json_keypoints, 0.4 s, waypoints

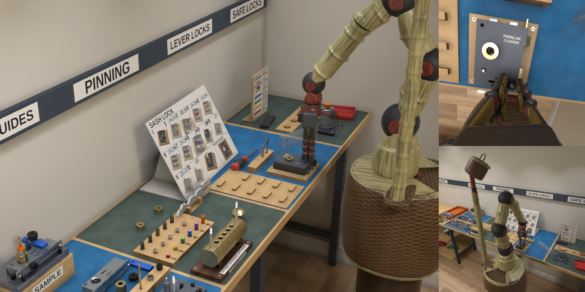R 346 16 66, 0 0 -100, 20 -98 0, 17. Base. Camera -401 2091 1137, 43 -79 -43, -88 -48 0
{"arm": {"points": [345.8, 15.5, 186.3, 342.3, 34.1, 66.4, 349.8, -2.5, 66.3]}, "base": [0.0, 0.0, 0.000]}

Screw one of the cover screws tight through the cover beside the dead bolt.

{"arm": {"points": [341.6, 20.2, 186.4, 324.6, 27.3, 66.3, 359.2, 13.2, 66.4]}, "base": [0.0, 0.2, 0.000]}
